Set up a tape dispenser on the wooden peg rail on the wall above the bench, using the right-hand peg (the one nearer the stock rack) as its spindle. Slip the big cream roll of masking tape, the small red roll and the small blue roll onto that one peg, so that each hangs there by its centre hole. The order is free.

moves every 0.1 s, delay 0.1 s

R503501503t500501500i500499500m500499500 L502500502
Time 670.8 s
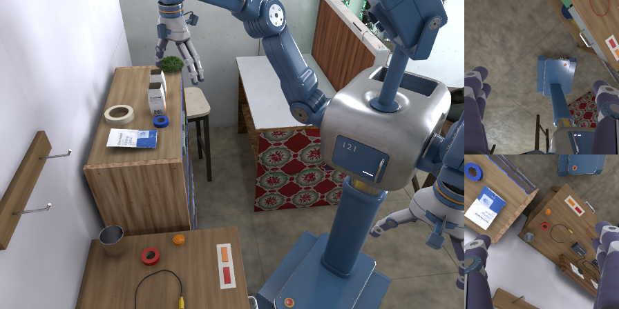C541 R467610462499600500579501438126t500425646i512574647m488574647e533587504 L586632334500600500422500563126t500575645i512426647m488426647e640583401

R500503505t500512500i500488500m500488500
R495510506502499500500
R487521509505497499500t500510499i500490499m500490499
R478532514507495499500t500507499i500490499m500490499
R474540520508493498500t500506500i500489500m500489500
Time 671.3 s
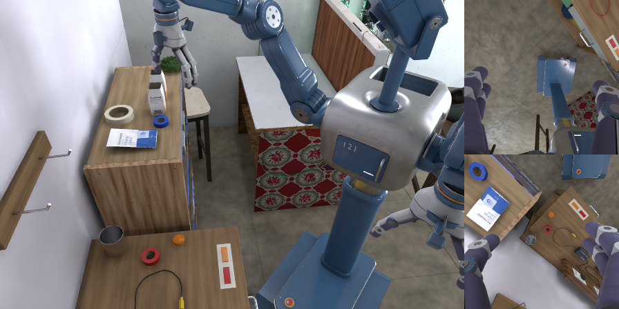C541 R463615464500600505581503441105t500438646i512560647m488560647e530588504 L586632334500600500422500563126t500575645i512426647m488426647e640583401

R474543525509492497500t500506500i500495500m500495500
R475543530510492496500t500506500i500495500m500495500
R478542534511493496500t500507500i500496500m500496500
R481541537512493495500t500505501i500491500m500491500 L503499503
R484539540512492494500t500502500i500498500m500498500
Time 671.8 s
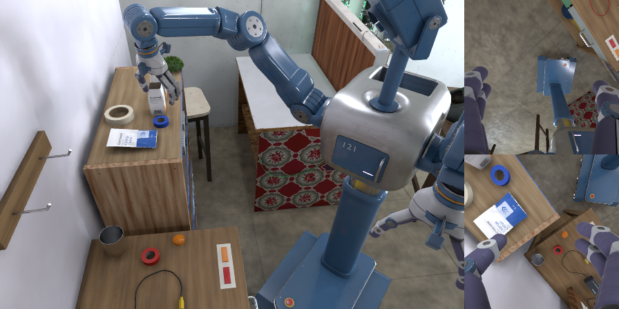C541 R448637477505597523589506454085t500448646i512550647m488550647e519597506 L586632334500600500422500563126t500575645i512426647m488426647e640583401

R486537543512492493500t500502500
R487536546512492493500t500511500i500492500m500492500
R490534547512492493500t500501500i500501500m500501500
R492533548512492492500
R493533550513492491500
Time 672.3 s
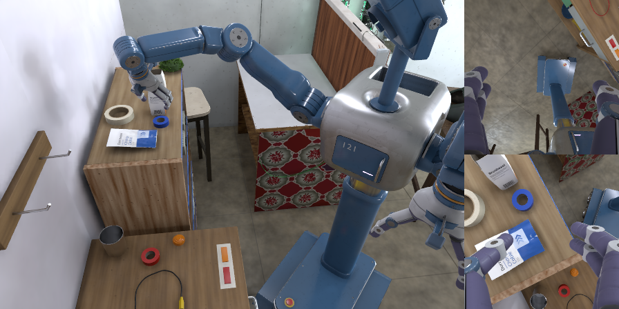C541 R439657499512589544595503470075t500453646i512545647m488545647e510608511 L586632334500600500422500563126t500575645i512426647m488426647e640583401

R495532549513493491500
R498533547513493490500
R500533544513493490500
R503528534511495491500
R505519524508497494500
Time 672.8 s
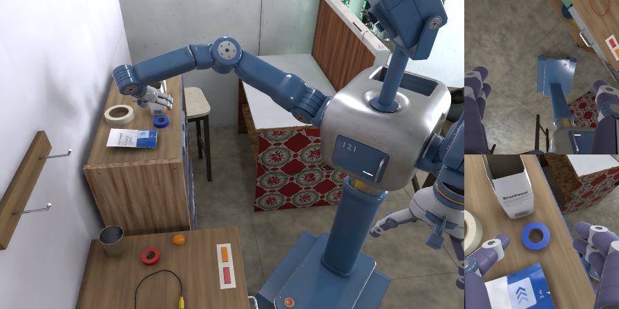C541 R434674521518574564598491482081t500450646i512548647m488548647e503620516 L586632334500600500422500563126t500575645i512426647m488426647e640583401

R507509514505498497500
R507503508
hold
hold
hold
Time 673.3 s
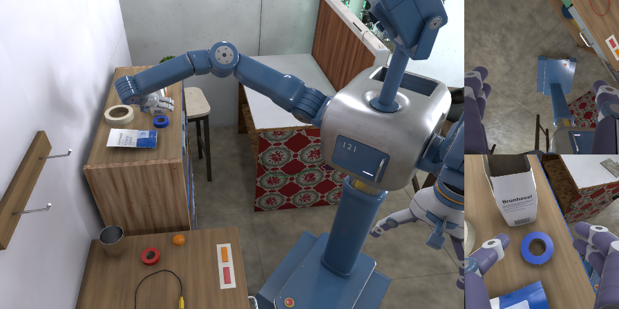C541 R434679525519570569598488484081t500450646i512548647m488548647e501624517 L586632334500600500422500563126t500575645i512426647m488426647e640583401

hold
R507497505
hold
R508497506
hold
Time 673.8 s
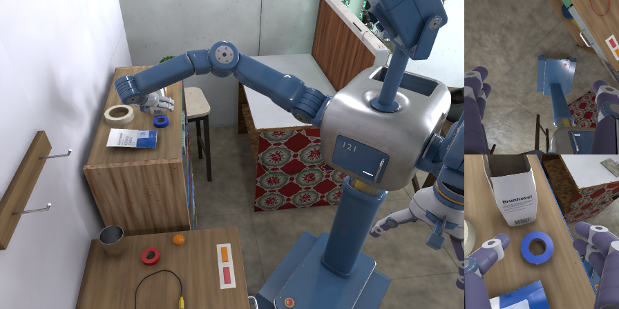C541 R434679525519570569598488484081t500450646i512548647m488548647e501624517 L586632334500600500422500563126t500575645i512426647m488426647e640583401

hold
hold
R506502505
R506507506
R505515507
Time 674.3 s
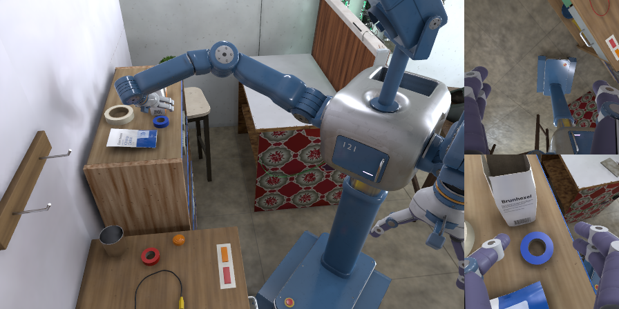C541 R435680525519570569598488484081t500450646i512548647m488548647e501624517 L586632334500600500422500563126t500575645i512426647m488426647e640583401

R505521508t500503500i500497500m500497500
R505523509t500509499i500493500m500493500
R506521508t500503500i500497500m500497500
R506516507t500510499i500491500m500491500
R507511506t500498500i500501500m500501500
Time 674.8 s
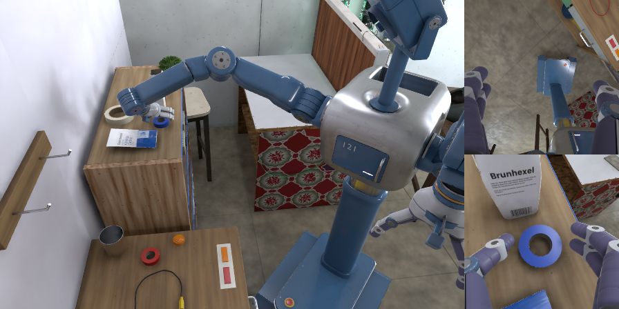C541 R434690527519570569598488484071t500456645i512544647m488544647e500628517 L586632334500600500422500563126t500575645i512426647m488426647e640583401

R507506505
R507503505500500499500
R506500505
hold
hold
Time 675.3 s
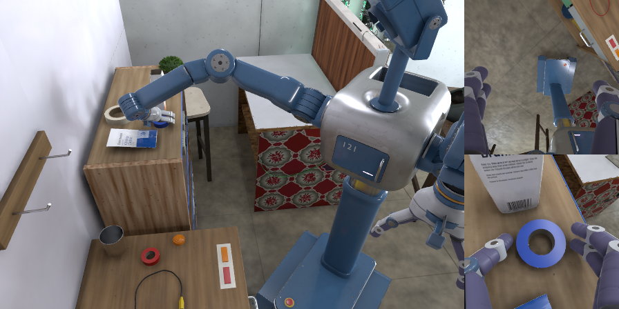C541 R434695527520569569598487485073t500454645i512544647m488544647e499630516 L586632334500600500422500563126t500575645i512426647m488426647e640583401

Rt500506500i500494500m500494500
Rt500512500i500488500m500488500
Rt500512500i500488500m500488500
Rt500511500i500488500m500488500
Rt500509498i500495499m500493499
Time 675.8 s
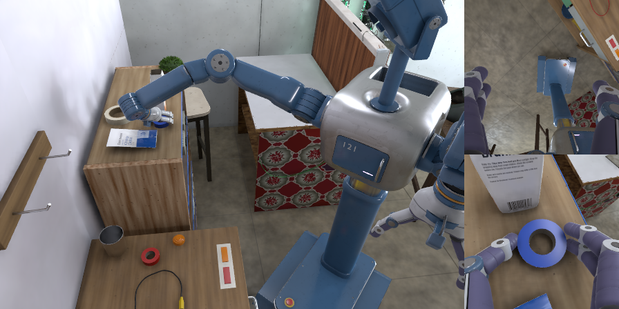C541 R434695527520570569598488485055t500463646i512534647m488537647e499630516 L586632334500600500422500563126t500575645i512426647m488426647e640583401

Rt500522494i500487497m500482496
Rt500534487i500479493m500471492
Ri500481494m500469491
R507496505t500533487i500484495m500460489
R507494505m500457488
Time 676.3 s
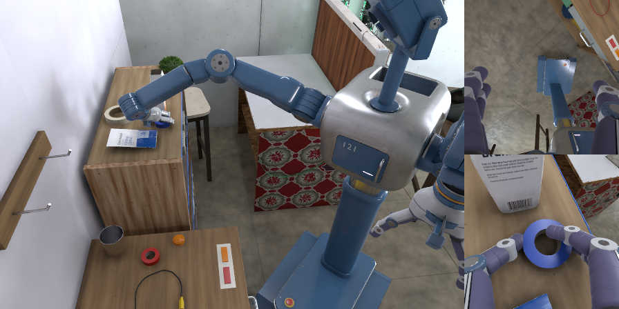C541 R434695527520570569598488485038t500472644i512511641m488542647e499630516 L586632334500600500422500563126t500575645i512426647m488426647e640583401

R507490505t500528490i500496500
R506483505t500525491i500501501m500462491
R506476505t500523493i500504502m500463492
R506470505t500520494i500505502m500465493
R507467505t500519494i500505502m500467493
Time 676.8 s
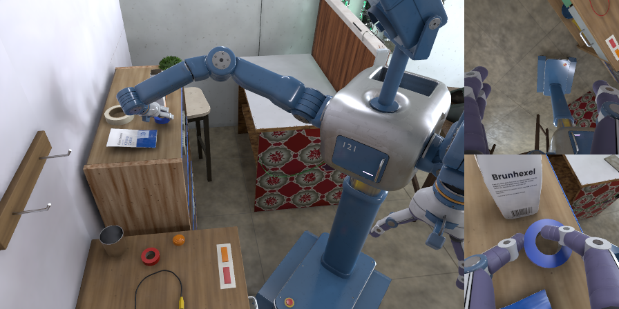C541 R434688527519570569598488485036t500473644i512508641m488543647e500628517 L586632334500600500422500563126t500575645i512426647m488426647e640583401

R507472505t500517495i500504502m500468494
R508480506i500503501m500467493
R507489506t500516495m500465492
Ri500502500
hold
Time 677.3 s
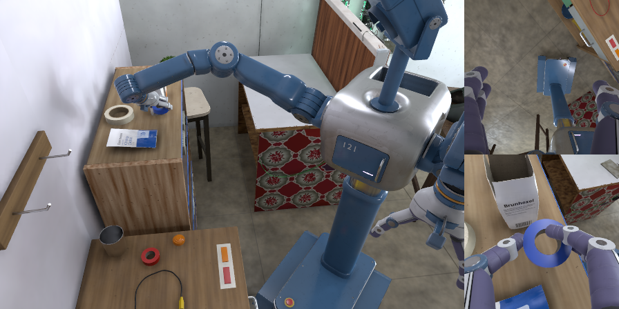C541 R434679527519570569598488485039t500471645i512513643m488541647e501625518 L586632334500600500422500563126t500575645i512426647m488426647e640583401

R507498505t500518495
R507497504500501500500t500521493i500498499m500465491
R507495503499503501500t500522493i500497499
R507492501497505502500m500465491
R507488496494508504500
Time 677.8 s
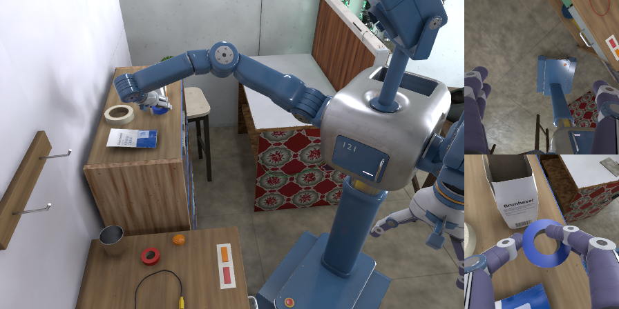C541 R434678526520571568598488483039t500471645i512512642m488541647e501625517 L586632334500600500422500563126t500575645i512426647m488426647e640583401

R508485492491510506500
R509484487489512507500t500521494i500501501m500466492
R509485484488513508500
R509486482488514507500
R509488480488514507500t500519494i500501500m500469493
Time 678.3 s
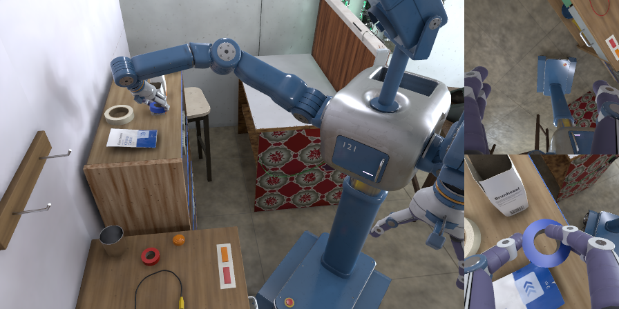C541 R435672518522584550594495466039t500470645i512512642m488541647e502621515 L586632334500600500422500563126t500575645i512426647m488426647e640583401

R508490478488514506500i500502500m500471494
R508491477488513506500t500518495
R508491475488514506500m500468493
R508491475488514506500t500519494i500499500m500467492
R507491474487514505500t500520494m500466492
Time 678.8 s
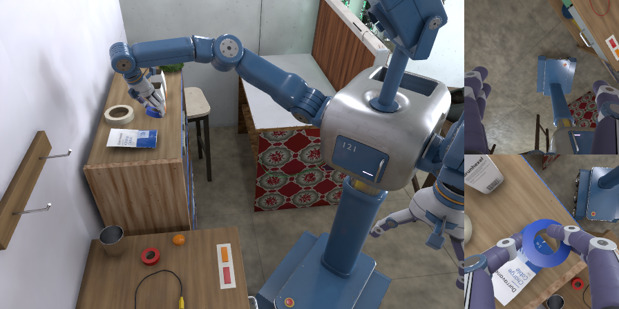C541 R435667503521594525584496445040t500470645i512514643m488541647e504617514 L586632334500600500422500563126t500575645i512426647m488426647e640583401

R506491473487514505500
R505491473488514504500
R504491472488515504500
R503491472488515504500
R502490472487514504500t500519494i500501500m500468492
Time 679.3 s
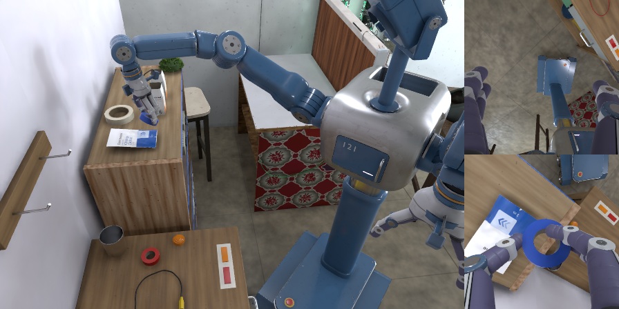C541 R435663487517599502570489430039t500470645i512513642m488541647e506614513 L586632334500600500422500563126t500575645i512426647m488426647e640583401

R502489473487514504500
R501489472487515504500
R500489471487515503500
R499489471487514503500
R499489471487514503500
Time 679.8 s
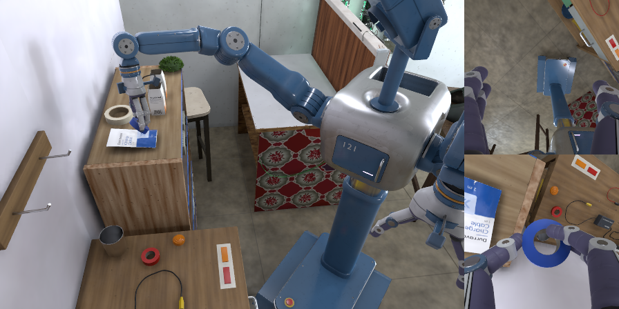C541 R432657468506596474549474417040t500470645i512514643m488541647e508611513 L586632334500600500422500563126t500575645i512426647m488426647e640583401

R498489471487515503500t500520494i500499500m500467492
R497488471487515503500
R497488472487514503500
R497488471487514504500
R496488471487515503500
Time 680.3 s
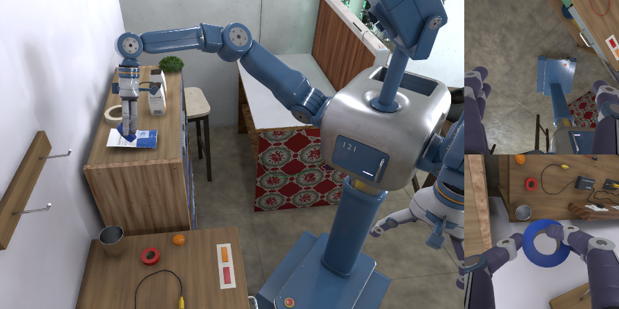C541 R429651450492588453530457415039t500470645i512513642m488540647e510609514 L586632334500600500422500563126t500575645i512426647m488426647e640583401

R495488471487515503500t500519495i500501500m500468493
R495489471487515503500
R495489472487514503500
R494488473487514503500
R493489474487514503500
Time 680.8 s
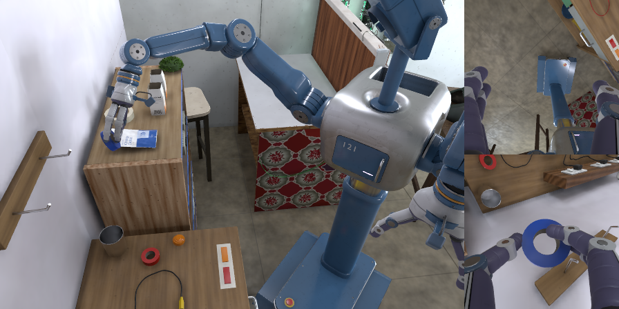C541 R424645434476576440512441420040t500470645i512514643m488540647e512605513 L586632334500600500422500563126t500575645i512426647m488426647e640583401

R493490474487515503500
R493491477488514503500
R492491479489513503500
R494494486491510503500
R497496493494506502500
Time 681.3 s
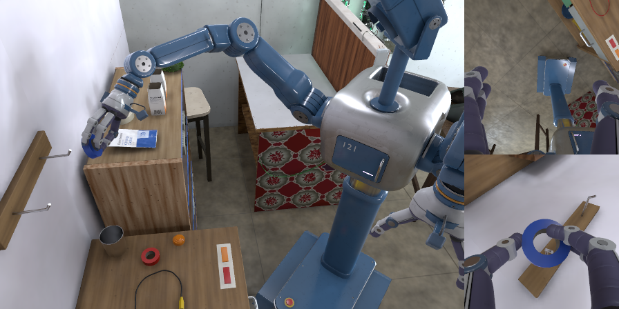C541 R418639417456559433497424435040t500470645i512514643m488540647e514602508 L586632334500600500422500563126t500575645i512426647m488426647e640583401

R500498500497503501500
hold
hold
hold
R499499504500501500500
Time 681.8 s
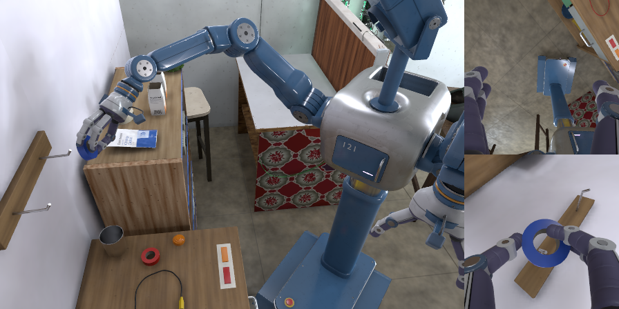C541 R417638415453556432496421438040t500470645i512514643m488540647e514602507 L586632334500600500422500563126t500575645i512426647m488426647e640583401

R494500502
R490501501500502500500
R487502501
R487503502
R489504503
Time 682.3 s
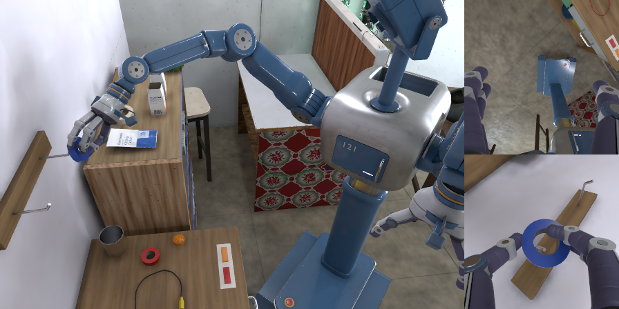C541 R411639414452556433495421439040t500470645i512514643m488540647e512604501 L586632334500600500422500563126t500575645i512426647m488426647e640583401

R491505503500501501500
R491505503500501502500
R491505503500501505500
R491505503500501508500
R490505503500501511500
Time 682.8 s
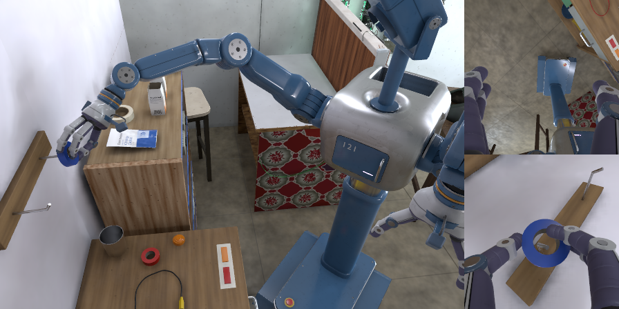C541 R404642413449553432499421439040t500470645i512514643m488540647e509608496 L586632334500600500422500563126t500575645i512426647m488426647e640583401

R489504503500501513500
R486504504500501512500
R483504505500501509500
R482505505500501505500
R484505504
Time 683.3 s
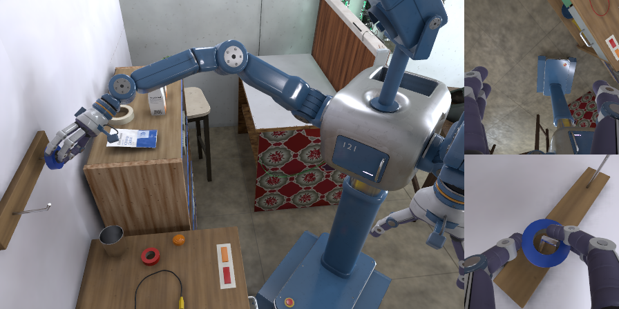C541 R395644412440543432513422439040t500470645i512514643m488540647e506612493 L586632334500600500422500563126t500575645i512426647m488426647e640583401

R490506503
R498506504
R503505506
R505503507
hold
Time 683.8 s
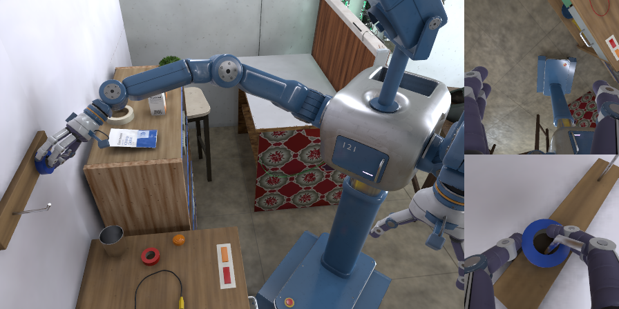C541 R389647411440542432514422439040t500470645i512514643m488540647e502618487 L586632334500600500422500563126t500575645i512426647m488426647e640583401

hold
hold
Rt500514496m500476495
Rt500505499m500492499
Rt500499500i500501500m500501500
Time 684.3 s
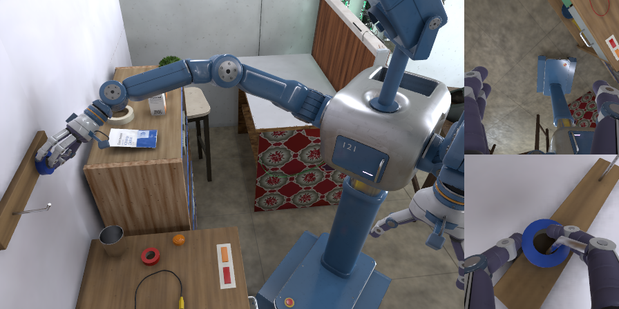C541 R389648411440542432514422439040t500469645i512514643m488540647e502618487 L586632334500600500422500563126t500575645i512426647m488426647e640583401

Rt500497500i500503500m500503500
Rt500495500i500506500m500505500
R505500506t500484499i500526503m500515499
Rt500485500i500527504m500512500
Rt500490500i500522503m500504500
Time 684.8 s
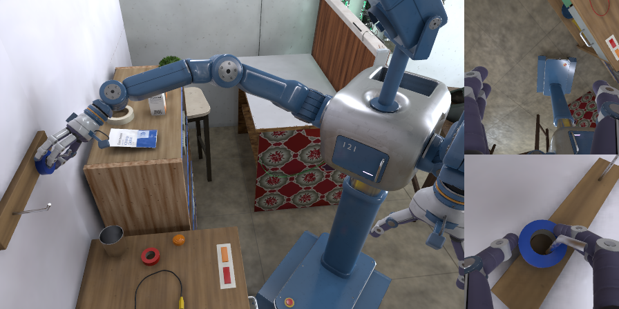C541 R389647411440542432514422439064t500458645i512529645m488551647e502618487 L586632334500600500422500563126t500575645i512426647m488426647e640583401

Rt500497500i500511501m500495500
Ri500505500m500492500
Rt500496500i500508500m500499500
R507499509
R510497512t500496500
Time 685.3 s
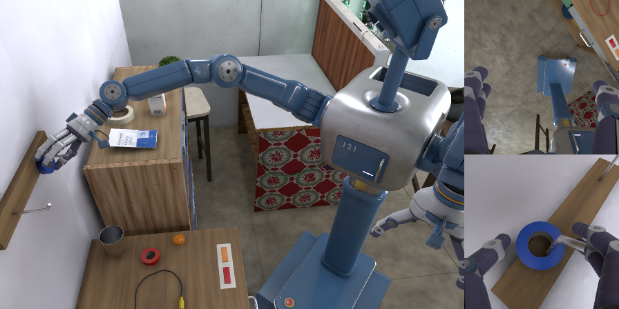C541 R389647411440542432514422439080t500451645i512547647m488549647e502619487 L586632334500600500422500563126t500575645i512426647m488426647e640583401

R515494517
R521490520500502499500t500501500i500499500m500499500
R527488518500502497500
R531488511499502495500
R530493502499504491500
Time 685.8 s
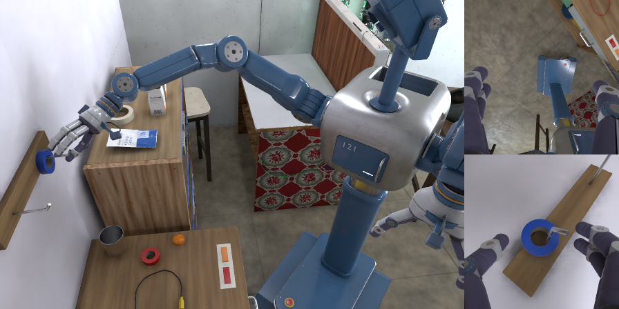C541 R396644416440543433512422439083t500449645i512550647m488550647e506611498 L586632334500600500422500563126t500575645i512426647m488426647e640583401

R528498495499507488500
R525504490500509485500
R524511489500510484500
R522517490499511484500
R519521492499512484500
